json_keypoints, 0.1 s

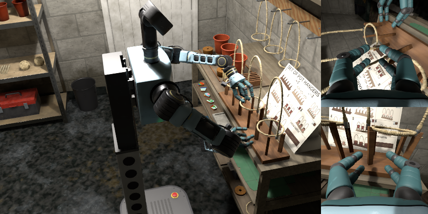R 491 -64 818, 99 9 -9, 10 -99 10, 49, tips 19 -33 131, 19 33 131, -19 33 131, -19 -33 131. L 524 49 967, 29 -76 -59, -21 55 -81, 19, tips 18 18 131, 19 -18 131, -19 -18 131, -19 19 131. Base. Camera -109 -1217 1931, 12 80 -59, 98 -20 -7
{"right": {"points": [372.0, -75.4, 828.5, 487.4, -29.8, 814.6, 494.5, -98.6, 821.4], "thumb": [18.7, -32.9, 130.8], "index": [18.6, 32.8, 131.2], "middle": [-18.6, 32.9, 131.2], "ring": [-18.6, -32.8, 131.0]}, "left": {"points": [488.6, 139.3, 1037.5, 519.4, 59.5, 951.1, 527.7, 37.9, 982.9], "thumb": [18.1, 17.9, 130.6], "index": [18.6, -17.5, 130.8], "middle": [-18.6, -17.5, 130.9], "ring": [-18.6, 18.6, 131.1]}, "base": [0.0, 0.0, 0.000]}

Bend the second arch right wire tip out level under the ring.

{"right": {"points": [371.9, -75.7, 828.5, 487.4, -29.9, 814.7, 494.5, -99.0, 821.4], "thumb": [18.7, -32.5, 131.1], "index": [18.6, 33.2, 131.2], "middle": [-18.6, 33.3, 131.3], "ring": [-18.6, -33.5, 131.3]}, "left": {"points": [488.4, 138.9, 1037.7, 519.2, 59.2, 951.1, 527.5, 37.4, 983.2], "thumb": [18.1, 17.8, 130.6], "index": [18.6, -17.8, 130.9], "middle": [-18.6, -18.1, 130.7], "ring": [-18.6, 18.3, 131.0]}, "base": [1.9, 50.1, 0.005]}
